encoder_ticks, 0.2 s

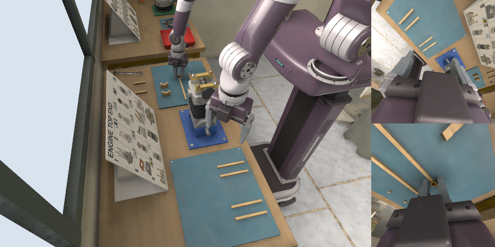R joints 25 62 37 65 1 16 -87, 425 -360 21, 0 0 -100, 88 -47 0, 24. L joints 13 13 32 103 0 31 31, 398 268 283, 0 0 -100, 70 -72 0, 94. Torso joints 824. Base. Camera 587 657 787, -12 -65 -75, -98 21 -2
2335,2754,2468,2784,2054,2234,1054,24,2199,2201,2414,3222,2049,2400,2398,94,824,0,0,2048

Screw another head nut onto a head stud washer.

2335,2754,2467,2783,2053,2235,1054,17,2199,2201,2414,3222,2049,2400,2398,94,824,0,0,2048
